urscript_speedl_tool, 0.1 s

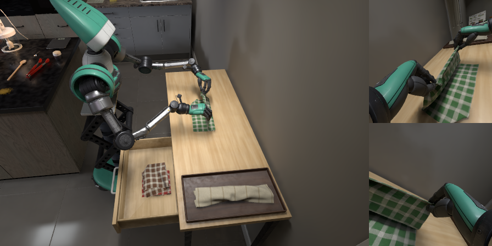R 142 890 963, 63 78 4, 78 -63 -4, 0, tips 14 43 124, 17 54 126, 4 52 126, -13 47 121, -28 49 109. L 132 897 1202, 6 85 -52, -73 40 56, 0, tips 15 -38 124, 23 -50 126, 3 -48 125, -13 -47 122, -28 -49 110. Base. Camera 1863, 0 70 71, 100 0 0

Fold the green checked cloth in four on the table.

speedl(in_tool([0.012, 0.077, -0.014, 0.17, 0.15, -0.07]), a=5) # right
rq_move(255) # right
set_thumb([0.000, 0.000, 0.000]) # right
set_index([0.000, 0.000, 0.000]) # right
set_middle([0.000, 0.000, 0.000]) # right
set_ring([0.000, 0.000, 0.000]) # right
set_little([0.000, 0.000, 0.000]) # right
speedl(in_tool([-0.017, -0.047, -0.050, 0.14, 0.22, -0.55]), a=5) # left
rq_move(255) # left
set_thumb([0.000, 0.000, 0.000]) # left
set_index([0.000, 0.000, 0.000]) # left
set_middle([0.000, 0.000, 0.000]) # left
set_ring([0.000, 0.000, 0.000]) # left
set_little([0.000, 0.000, 0.000]) # left
set_base([0.000, 0.000, 0.00])
